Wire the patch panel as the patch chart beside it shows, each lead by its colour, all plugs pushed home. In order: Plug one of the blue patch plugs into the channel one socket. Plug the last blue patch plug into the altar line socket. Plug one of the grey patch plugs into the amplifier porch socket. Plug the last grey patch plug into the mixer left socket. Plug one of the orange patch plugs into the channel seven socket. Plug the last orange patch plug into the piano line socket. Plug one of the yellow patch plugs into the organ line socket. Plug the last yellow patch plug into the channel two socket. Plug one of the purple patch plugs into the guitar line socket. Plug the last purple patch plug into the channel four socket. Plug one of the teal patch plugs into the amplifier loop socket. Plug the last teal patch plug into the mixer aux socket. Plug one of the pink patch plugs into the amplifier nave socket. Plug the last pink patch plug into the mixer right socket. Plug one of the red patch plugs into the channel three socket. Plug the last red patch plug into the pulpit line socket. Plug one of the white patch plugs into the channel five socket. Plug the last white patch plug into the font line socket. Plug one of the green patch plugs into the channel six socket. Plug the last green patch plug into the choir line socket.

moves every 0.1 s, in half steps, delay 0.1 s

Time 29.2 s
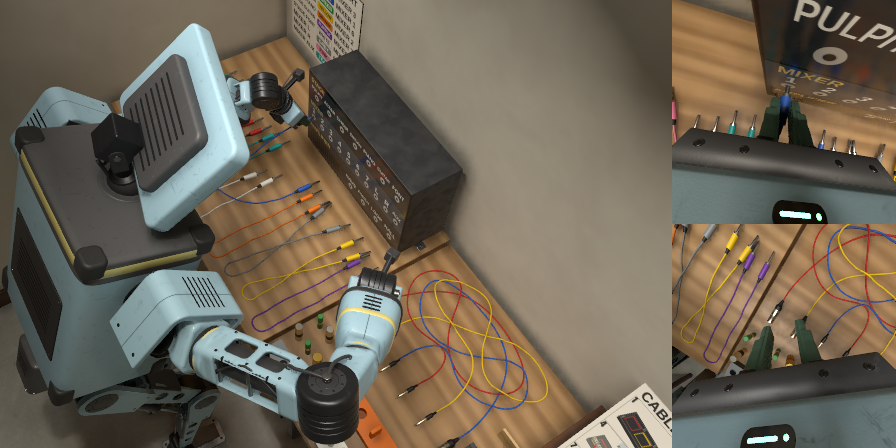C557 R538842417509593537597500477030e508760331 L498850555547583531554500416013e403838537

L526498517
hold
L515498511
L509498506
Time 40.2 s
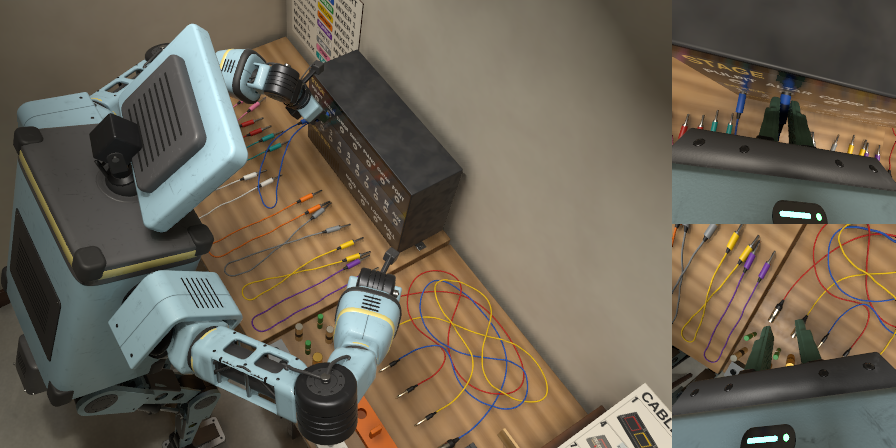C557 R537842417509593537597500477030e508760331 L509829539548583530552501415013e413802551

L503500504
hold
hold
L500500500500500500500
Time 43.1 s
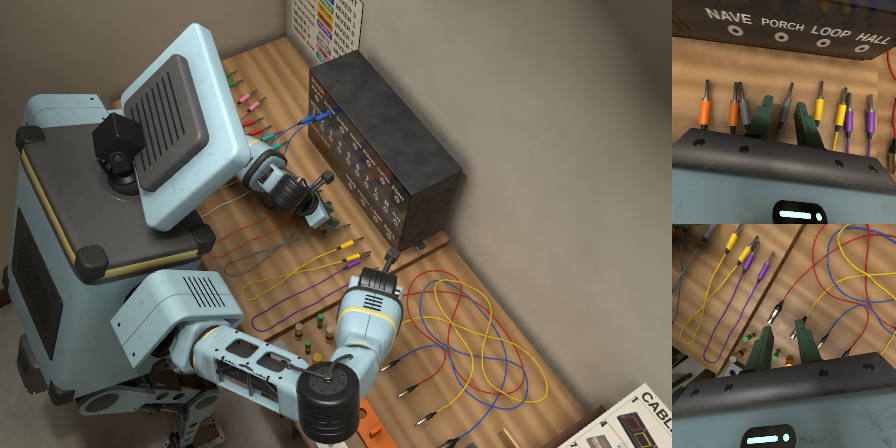C557 R538842417509593536597500477030e508760331 L518872488553581523540500408030e430825527

hold
L500502500
hold
L500500500500500500494
L500502498500504502500
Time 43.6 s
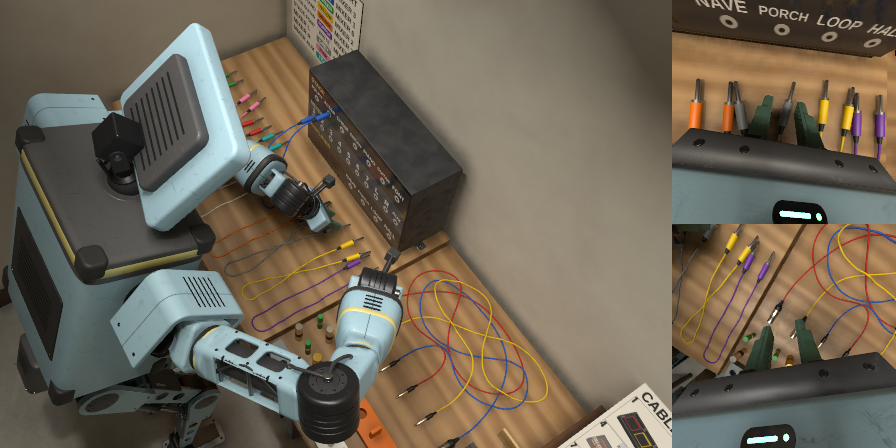C557 R538842417509593537597500477030e508760331 L518874488554581523540500408030e430826526

L499506494500506502500
L498508492500508502500
L498510490500508502500
L498508492498508502500
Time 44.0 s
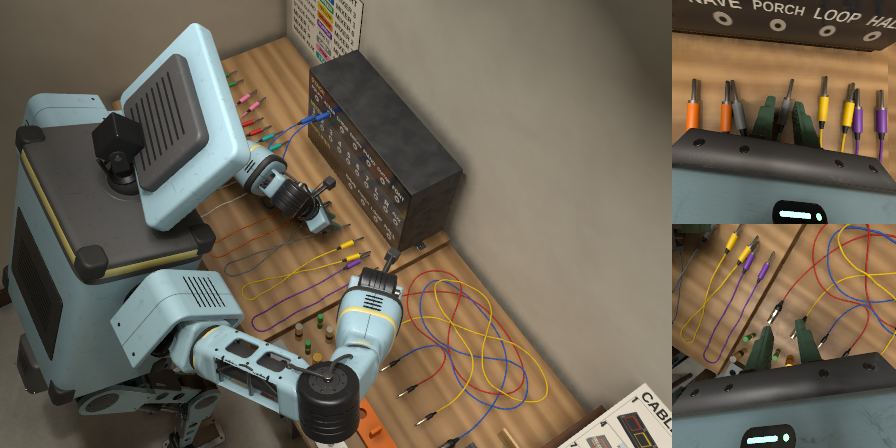C557 R538842417509593537597500477030e508760331 L518876486554582521536500407024e430826526

L499510494
L500510498500502500500
L500512498
L500512500
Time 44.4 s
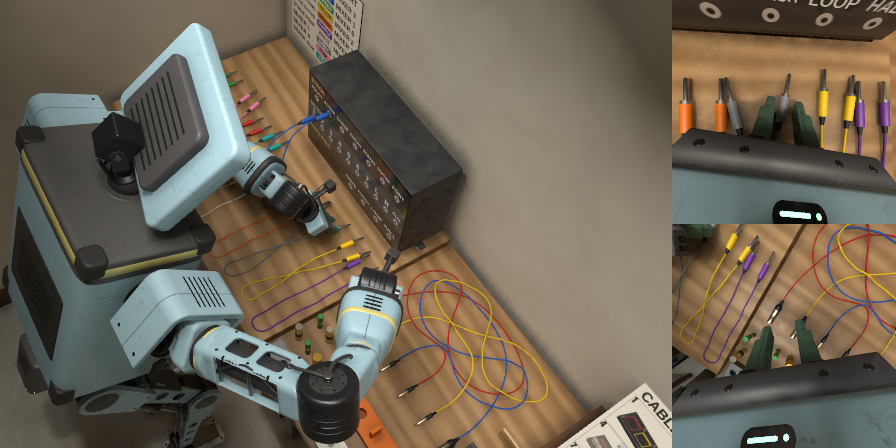C557 R538842417509593537597500477030e508760331 L518878485554582519533500405024e430827526

L500512500
L500512500
L500510500
L500510502
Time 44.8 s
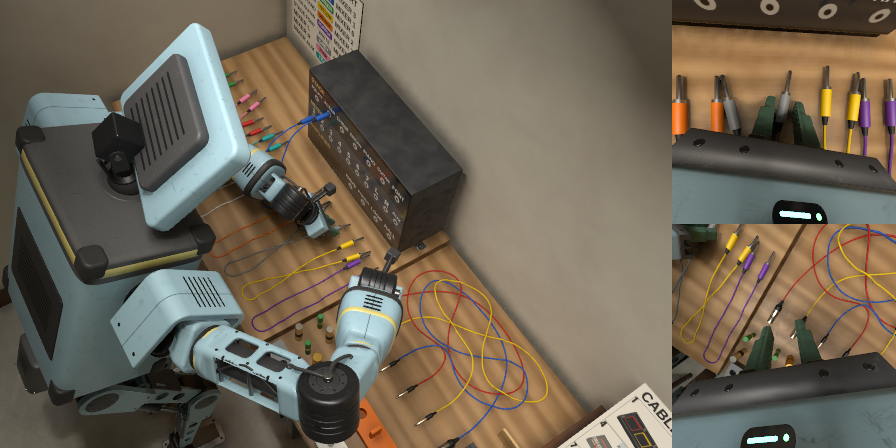C557 R538842417509593537597500477030e508760331 L518880485554582519533500405024e429828525

L500512500
L500500500
hold
hold
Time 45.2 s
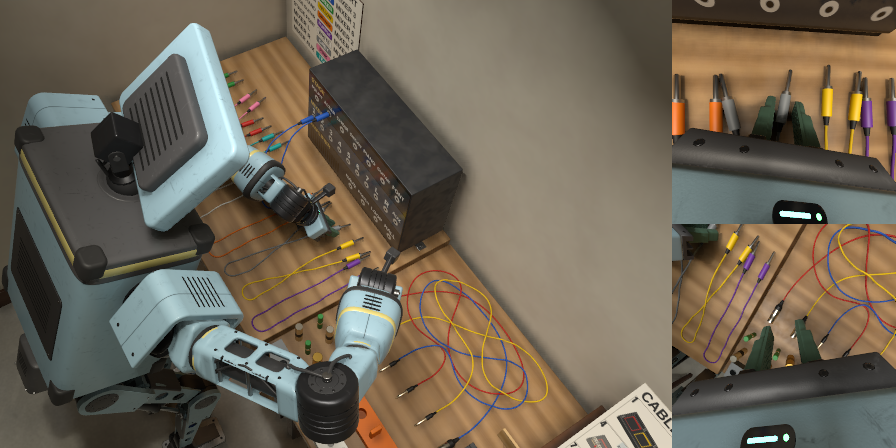C557 R538842417509593537597500477030e508760331 L518881485554582519533500405024e429828525

hold
hold
hold
L500500502500500500476
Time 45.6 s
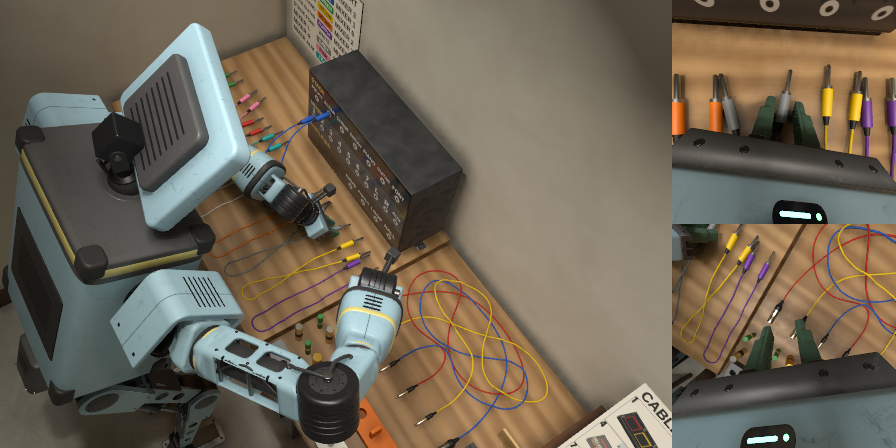C557 R538842417509593537597500477030e508760331 L518881485554582519533500405024e429828525

hold
hold
hold
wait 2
L500472500
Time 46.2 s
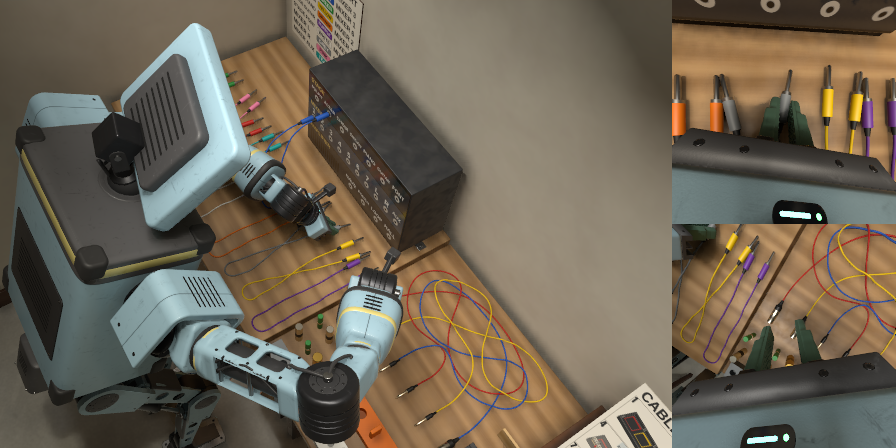C557 R538842417509593537597500477030e508760331 L518881486554582519533500405013e429828525

L500444500500498500500
L498420500500494500500
L494418501500488500500e514466509
L487442507502478498500e511478504
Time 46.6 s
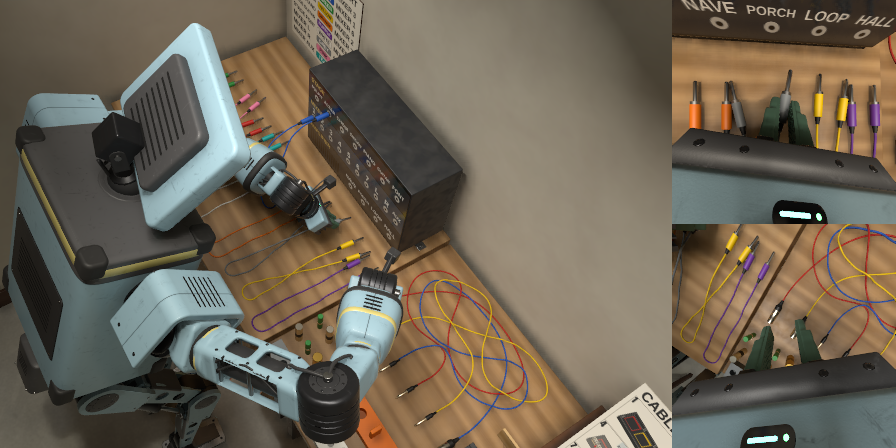C557 R538842417509593537597500477030e508760331 L517868486553582520535500406013e431823527

L484482513502470498500e505500495
L505520524502476498500e504512487
L533536532502486498500e507508484
L543542532
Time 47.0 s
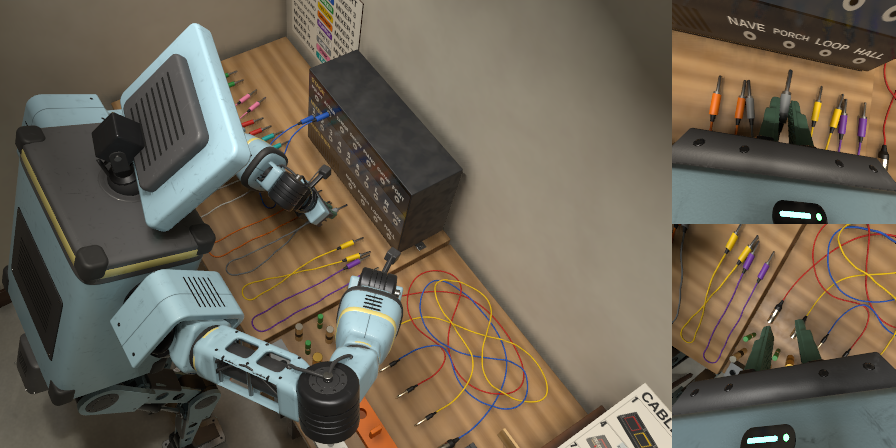C557 R538842417509593537597500477030e508760331 L517866490550581530551500414013e432823525

L540536527
L524522516
hold
hold
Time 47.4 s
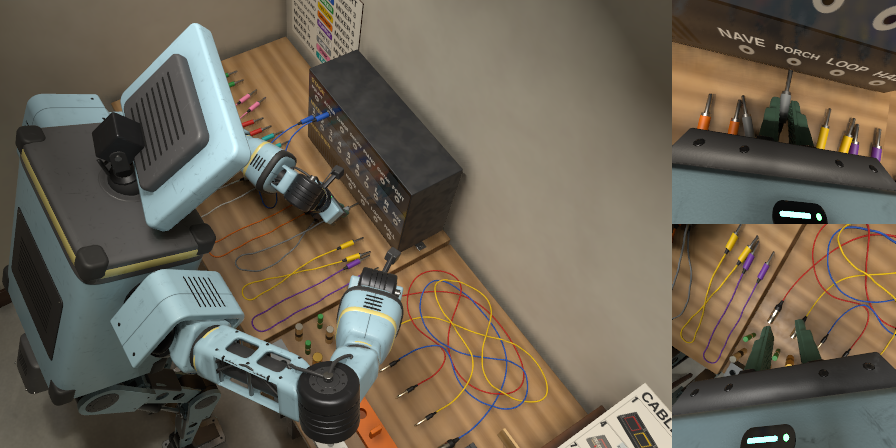C557 R538842417509593536597500477030e508760331 L524872494550581531552500415013e433824523

hold
L504500499498498502500
L508498500
L513498504
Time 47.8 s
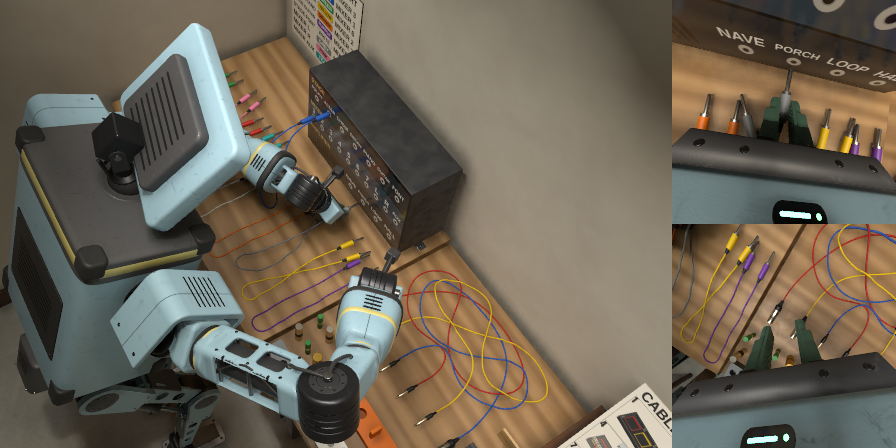C557 R538842417509593537597500477030e508760331 L524872494549581531553500415013e434824522

L514500509
L519500513
L523500514
L526498515
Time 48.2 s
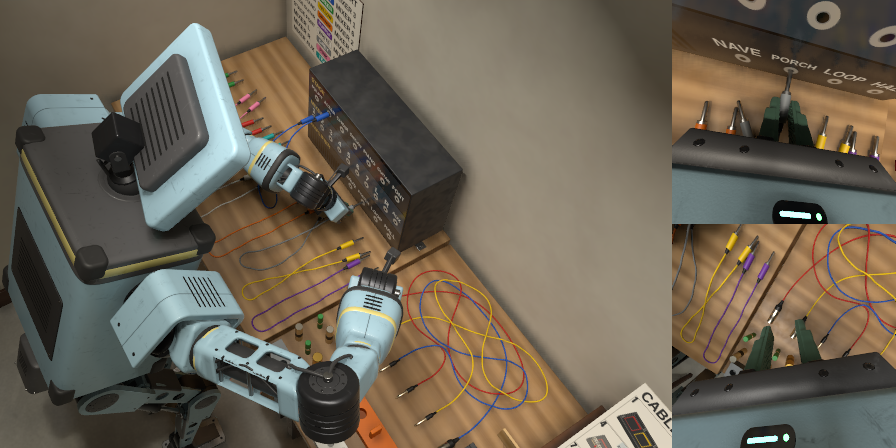C557 R538842417509593537597500477030e508760331 L528872496549581531553500415013e436823521

L524498516
L528498519
L528498519
L531498520
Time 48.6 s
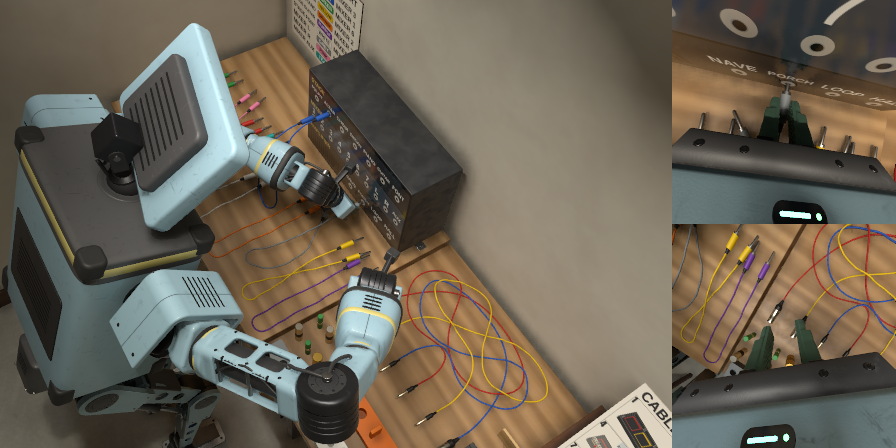C557 R538842417509593537597500477030e508760331 L531872498548583530553500415013e438822519

L526498517
hold
L517498513501500496500
L512498508
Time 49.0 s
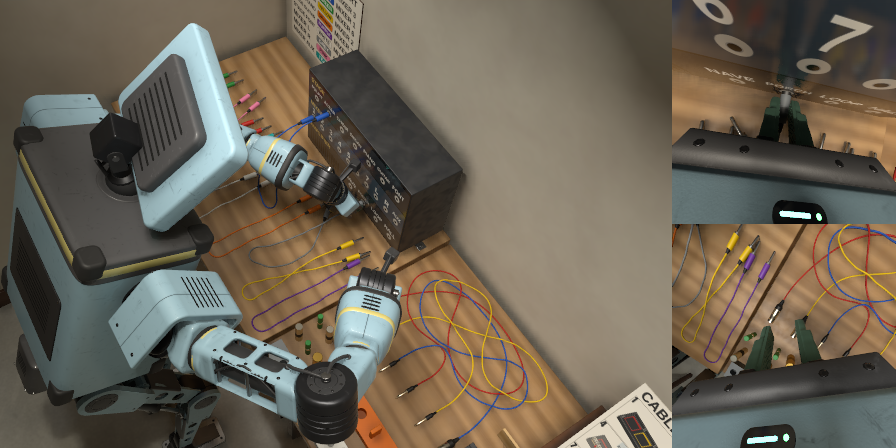C557 R537841417509593537597500477030e508760331 L533872499547583530553500415013e438822518

L505498505e498496509
L505498503
hold
hold
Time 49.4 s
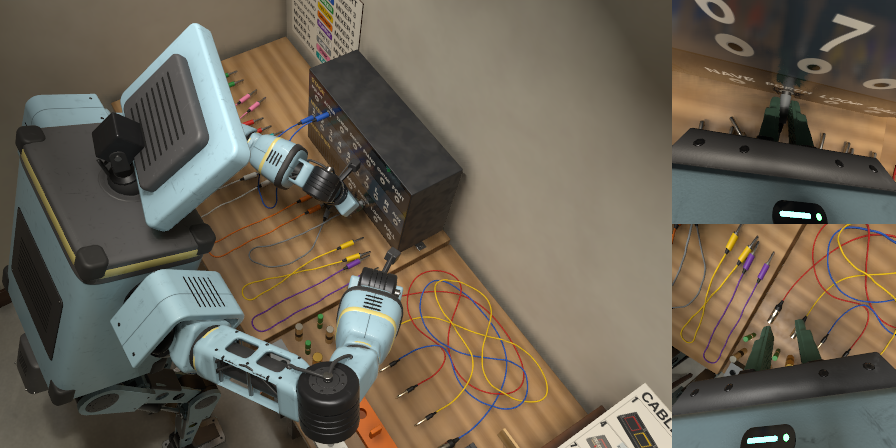C557 R538842417509593537597500477030e508760331 L533872499548583530553500415013e438821519

L500500500500500500500
hold
hold
hold
L500500500500500500517
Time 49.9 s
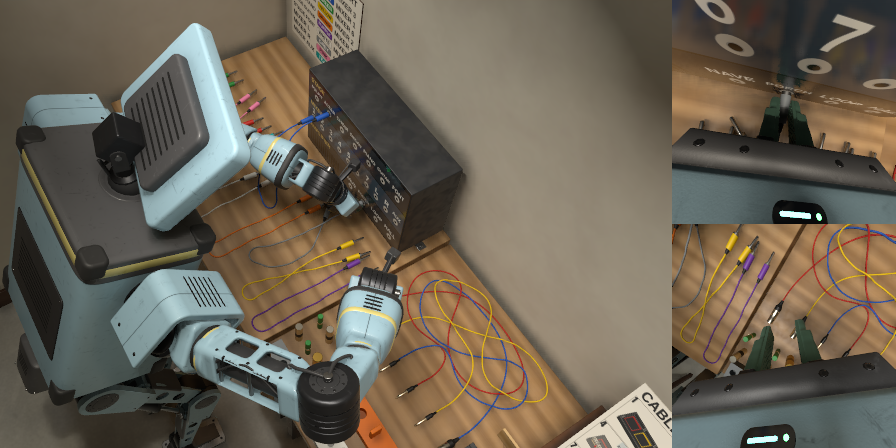C557 R538842417509593537597500477030e508760331 L533872499548583530553500415013e438821519

hold
hold
hold
L495490497502500498500
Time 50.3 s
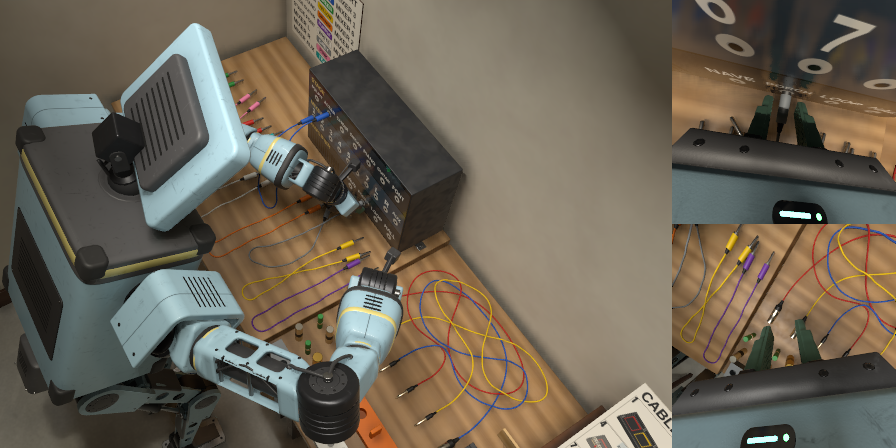C557 R538842417509593537597500477030e508760331 L533872499548583530553500415030e438821519

L484468491
L471450489502488498500
L456450493502466498500
L445462499502446500500
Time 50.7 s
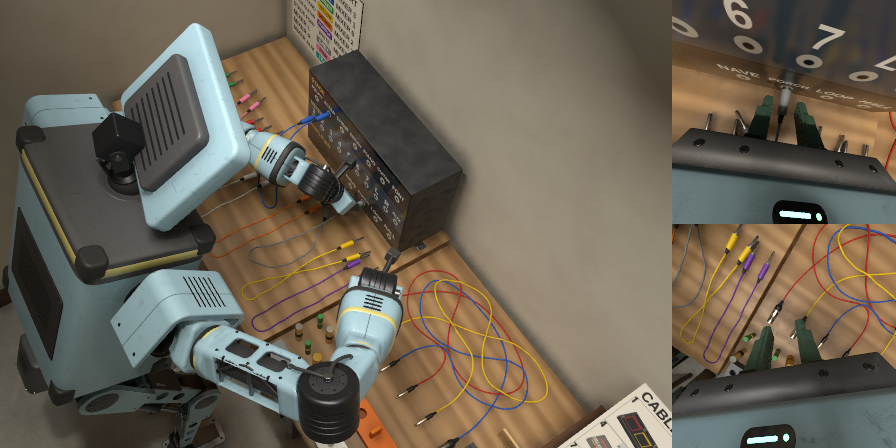C557 R538842417509593537597500477030e508760331 L528864498547582533558500419030e437820521

L442480508502432500500e514502477
L450502514502428500500
L459530520502434502500
L470552524502450502500
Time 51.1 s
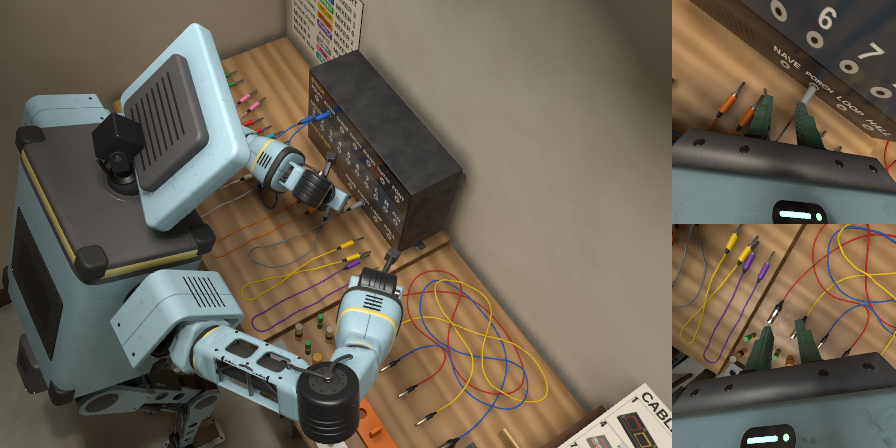C557 R538842417509593537597500477030e508760331 L518861499530581550586499449030e439821517

L486562523500472500500
L499556516500488500500
L502530508
hold
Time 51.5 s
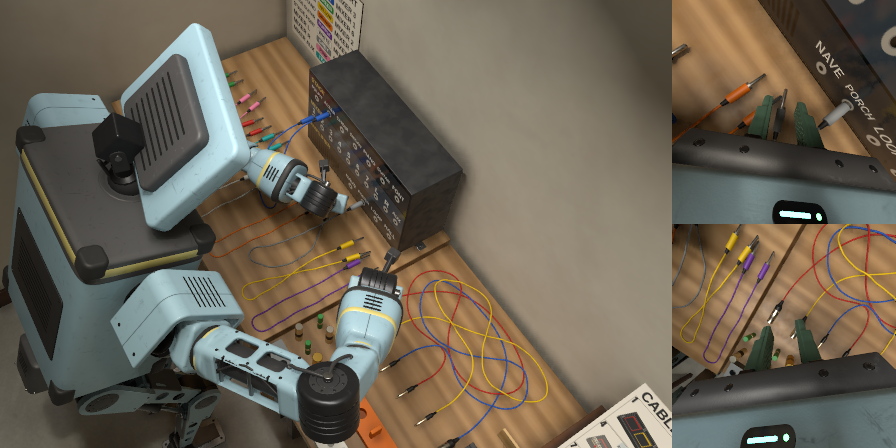C557 R538842417509593536597500477030e508760331 L515874504516581556596500473030e439827512

hold
hold
L497502484
L493504467498500500500
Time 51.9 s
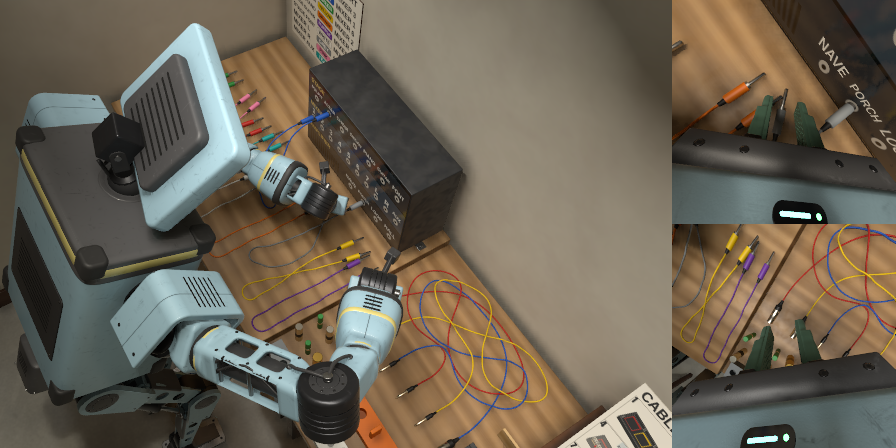C557 R538842417509593537597500477030e508760331 L515874504516581556596500472030e439827512

L489504457e505504485
L490504461498498500500e505502487
L493502477
hold
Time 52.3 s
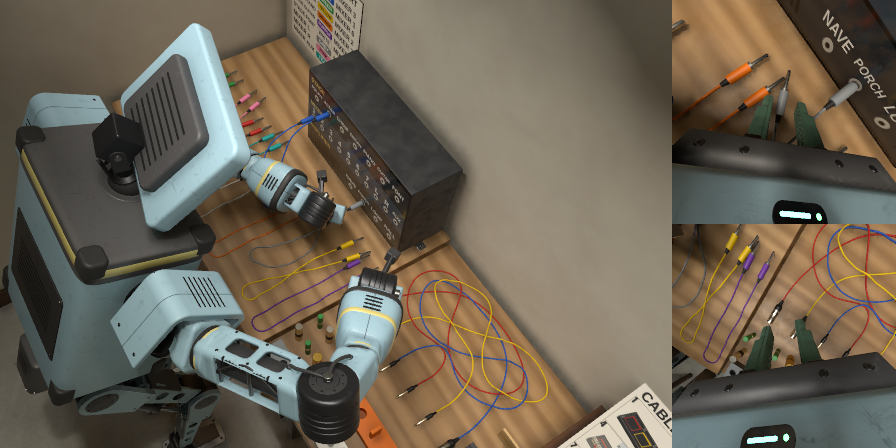C557 R538842417509593536597500477030e508760331 L513875496515582555596500473030e440828508

hold
hold
L503508516498506500489
L506514529498512500500
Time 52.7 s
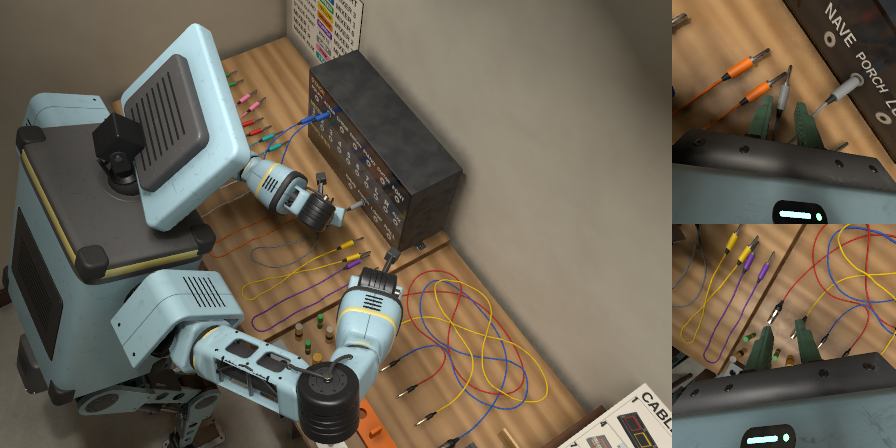C557 R538842417509593537597500477030e508760330 L513875496516582555596500472029e439828509

L503512526
hold
hold
hold
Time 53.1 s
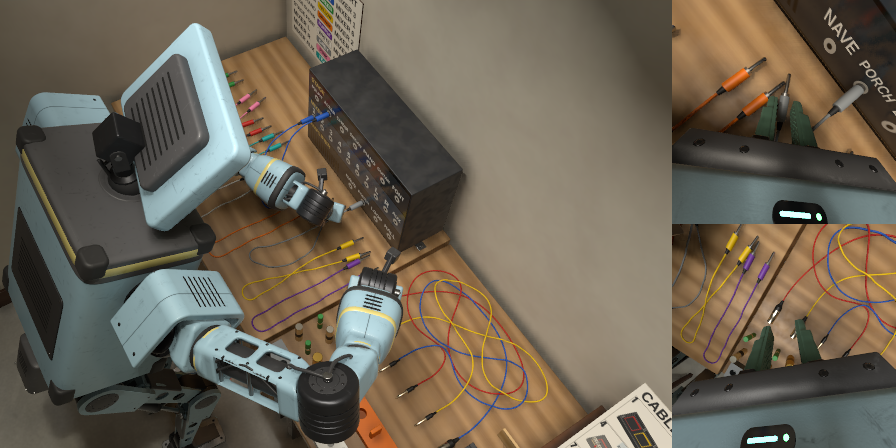C557 R538842417509593537597500477030e508760330 L513877499518582554595500468019e438829511

hold
L500500502
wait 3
L500502500
L500504500502500500500
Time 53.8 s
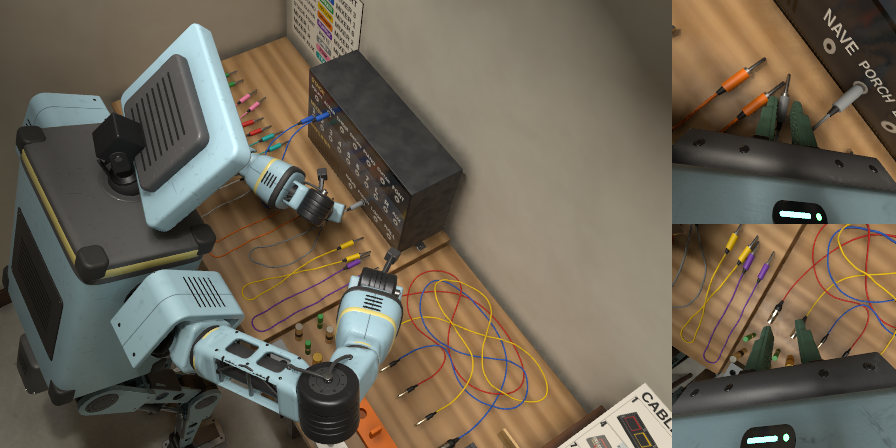C557 R538842417509593537597500477030e508760330 L514877500518582554595500468019e438829511

L500508500
L500510500
L500512500
L500512500
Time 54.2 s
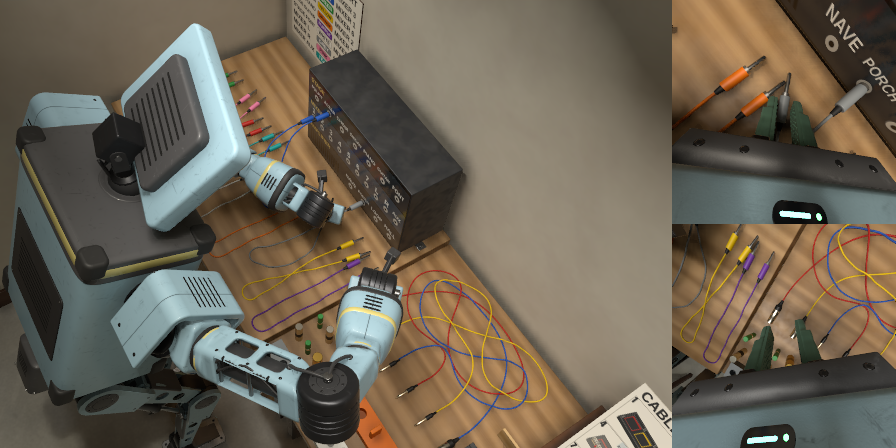C557 R538842417509593537597500477030e508760330 L514879500518582555595500468019e438829511

L500510500
L500510500
L500512500
L500512500
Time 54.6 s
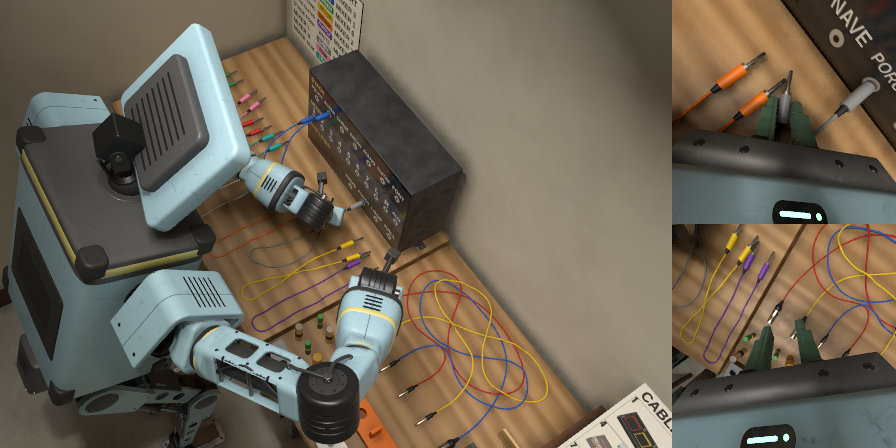C557 R538842417509593537597500477030e508760331 L514881500518582555595500468018e438830510

L500500500
hold
hold
hold
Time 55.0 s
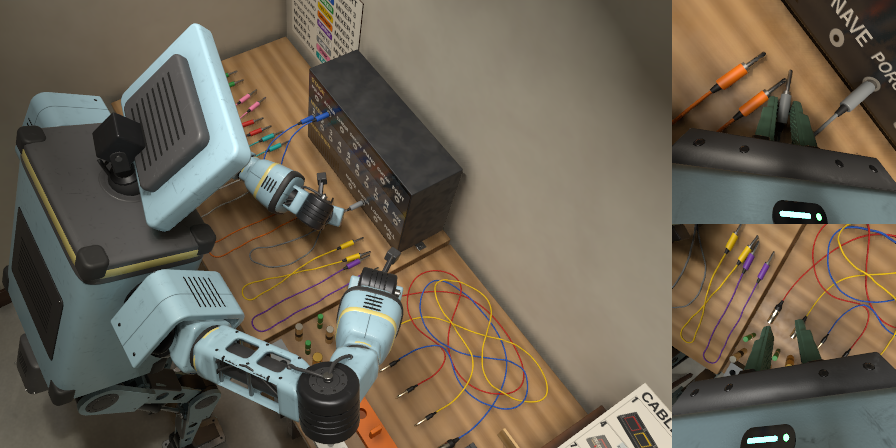C557 R538842417509593536597500477030e508760331 L514881500518582555595500468019e438830510

hold
hold
L502500500500500500481
hold
L500500500
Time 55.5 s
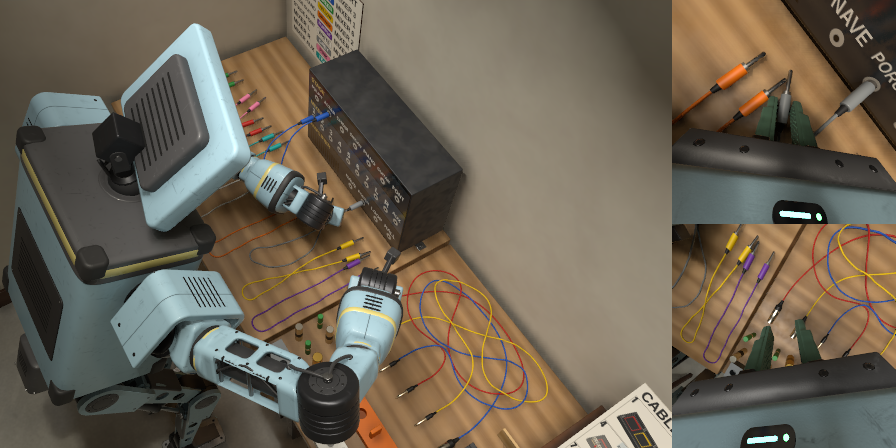C557 R538842417509593537597500477030e508760330 L514881500518582555595500468013e438830510

hold
hold
hold
L500474500500504500500
L500446500500506500500
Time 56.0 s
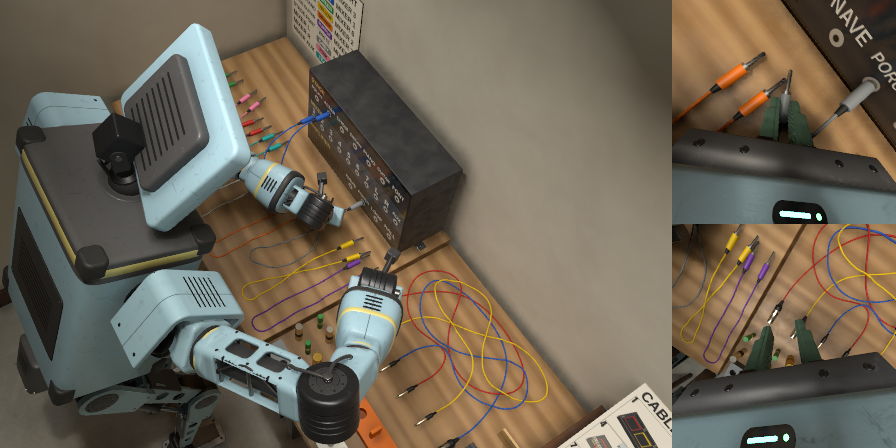C557 R538842417509593537597500477030e508760330 L514879500519582554594500467013e438830511

L502422500498506500500
L502412498498506500500
L503400493494508501500e513456524
L502394491491510504500e517450521
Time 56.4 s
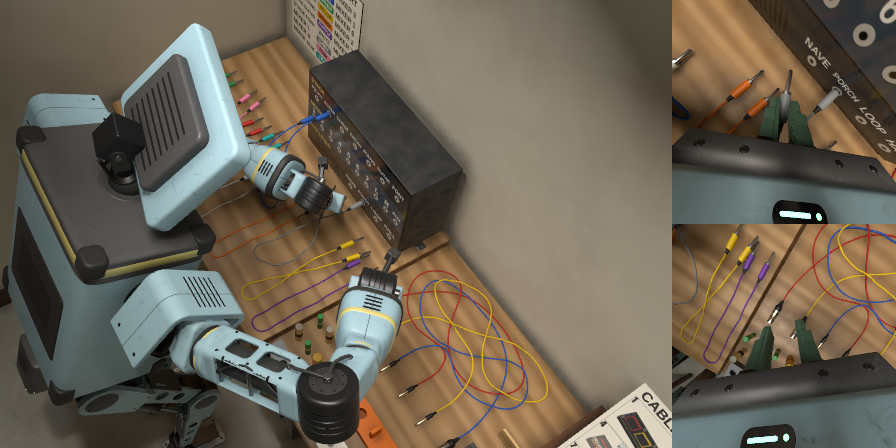C557 R538842417509593537597500477030e508760330 L514863499522583552593499463013e438825514

L504386489485512507500e520438518
L505384485482514510500e523412524
L506380480482514510500e524386526
L503382475482516510500e519376523
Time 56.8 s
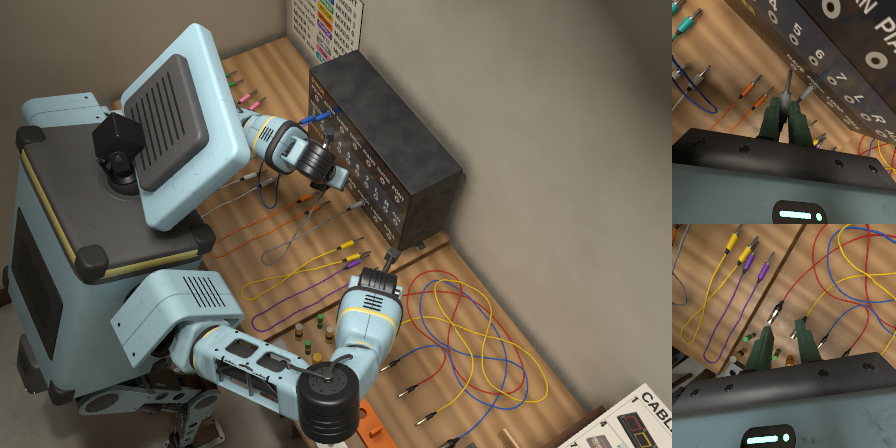C557 R538842417509593537597500477030e508760331 L515835496522589539588500453013e444805521

L500388461482526512500e513380512
L498400449482534512500e507390503
L494432442486538509500e502414498
L492474438491538506500e499442496
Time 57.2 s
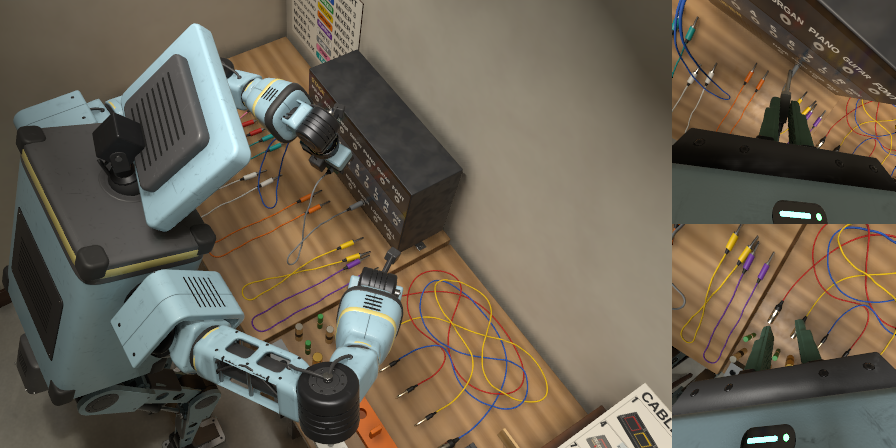C557 R538842417509593537597500477030e508760330 L514816487521594525577500436013e445786522

L498520439500540498500e501474496
L505556446508540490500e502510498
L515586473516528478500e502538502
L524602499521512471500e497560507
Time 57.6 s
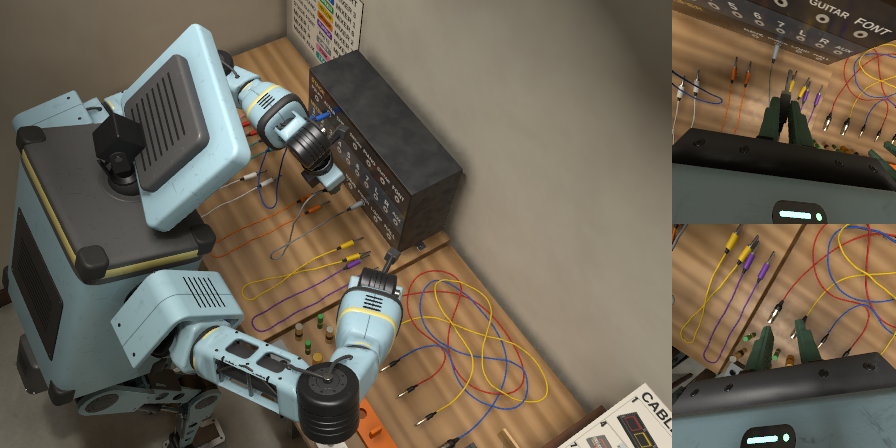C557 R538842417509593537597500477030e508760330 L515825475534591522555500416013e446782522

L532600516517504472500
L537580519512502477500
L540564525507502486500
L544554528505502493500
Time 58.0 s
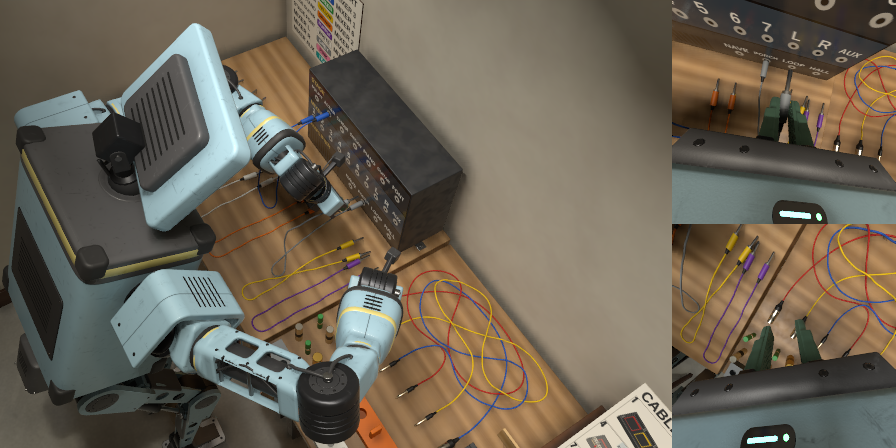C557 R538842417509593537597500477030e508760331 L522843479548583530553500415013e446793522

L544542528
L538534525500502498500
L522518516
L507506507
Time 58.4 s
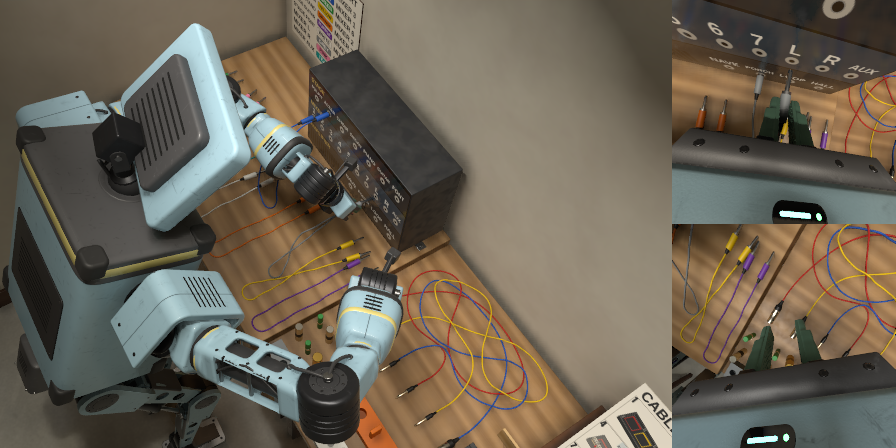C557 R538842417509593537597500477030e508760331 L530850484550582529552500414013e446797520

hold
hold
L500502500
L502504500
L509502504
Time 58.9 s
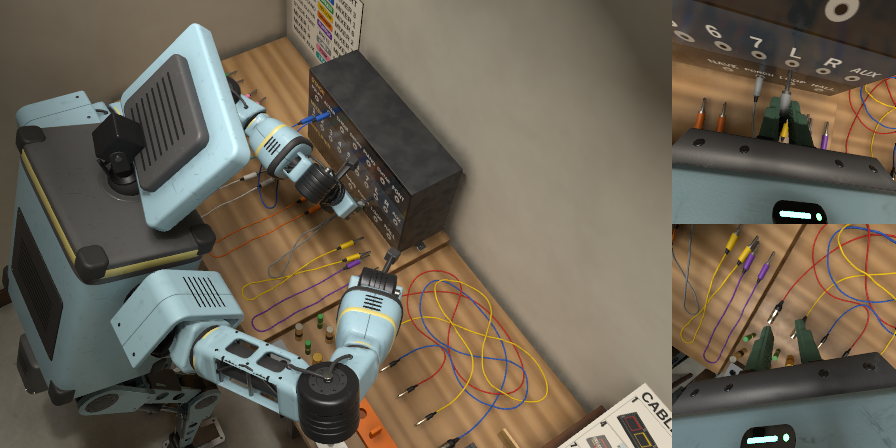C557 R538842417509593537597500477030e508760331 L530851484550582529551499414013e446798520

L514500509
L519500513e505492493
L521500514
L524498516
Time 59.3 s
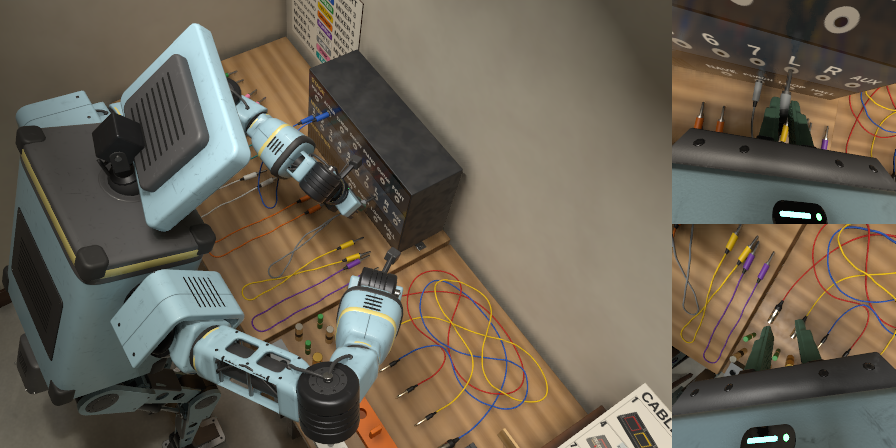C557 R538842417509593537597500477030e508760331 L533851485550582529551499414013e446797519

L524500516
L528500517
L528500519
L528502519
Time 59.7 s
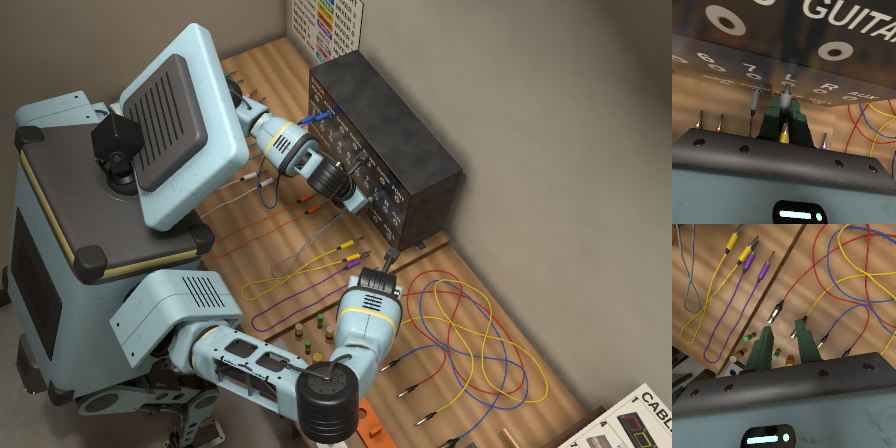C557 R538842417509593537597500477030e508760331 L537851488549582529552499414013e448797517

L524502516
hold
hold
L510500508
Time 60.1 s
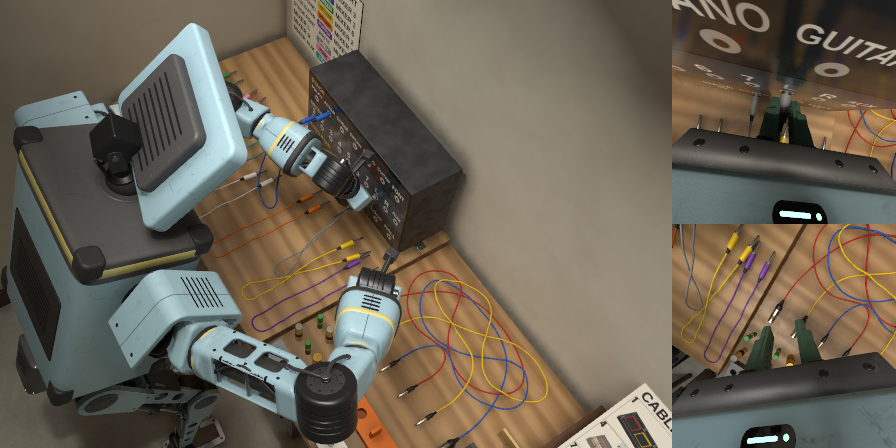C557 R537841417509593537597500477030e508760331 L539851489548583529552500414013e448797515

L505500505
L503500504
hold
hold
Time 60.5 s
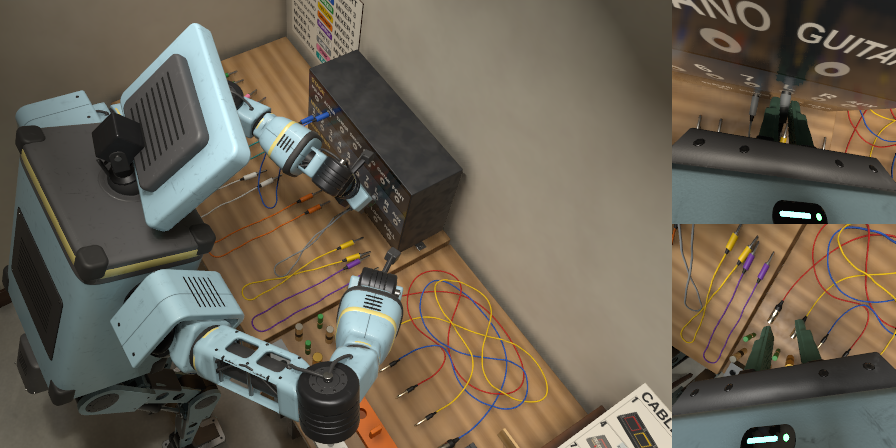C557 R538842417509593537597500477030e508760331 L539851489549582529552499414013e448797516

L500500500500500500500
hold
hold
hold
L500500500500500500517
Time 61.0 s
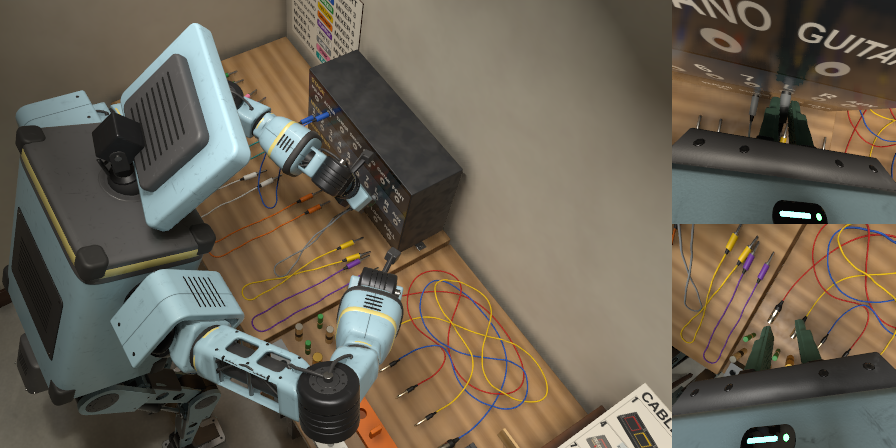C557 R538842417509593537597500477030e508760331 L539851489549582529551499414013e448798516

hold
hold
hold
hold
L491482496502500498500
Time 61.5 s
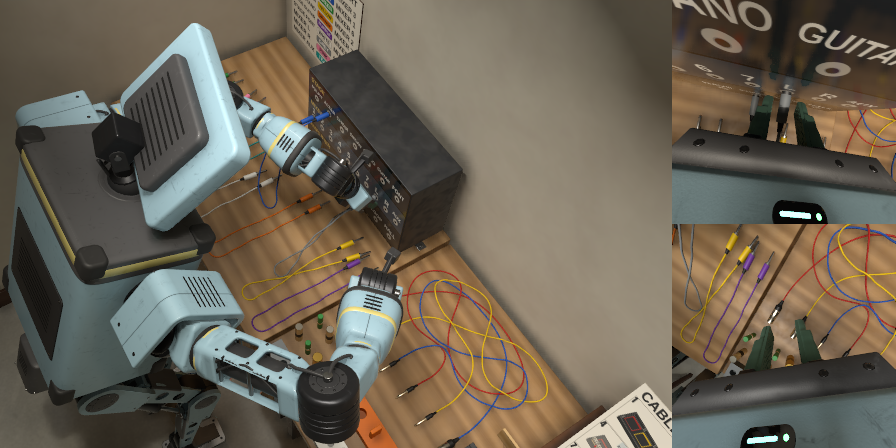C557 R538842417509593537597500477030e508760331 L539851489549582529551499414030e448798516

L478462490
L453466497502500500500
L427488513502498500500
L413520532e455504568
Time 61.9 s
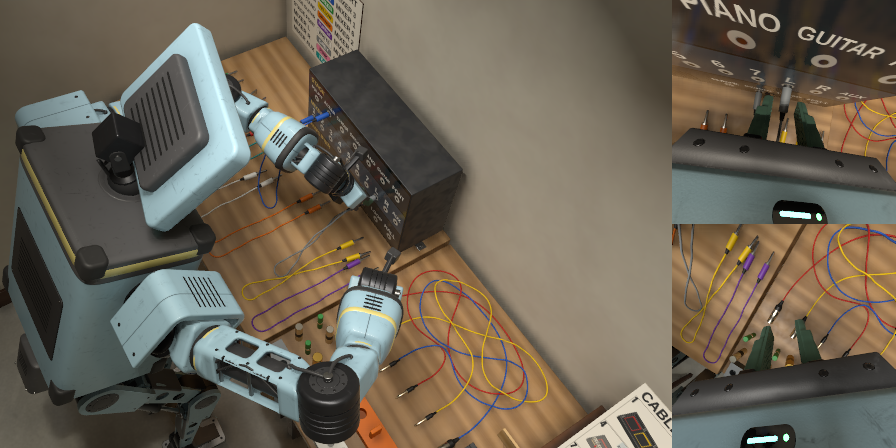C557 R538842417509593537597500477030e508760331 L531845488550581530551500414030e444795524

L407546545500496502500
L408564551
L412570550500498502500
L435574542e449532543
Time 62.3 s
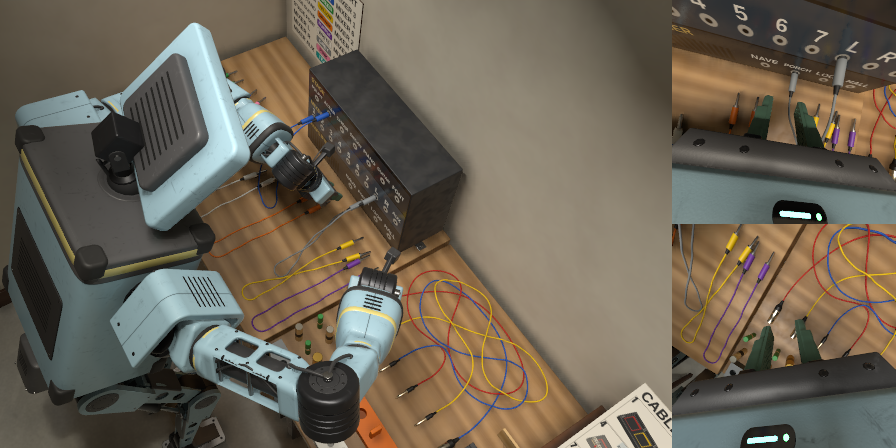C557 R538842417509593537597500477030e508760331 L514853496549581531553500415030e434799535

L462578532500498500500e467532521
L488574523
L505564513
L507540507
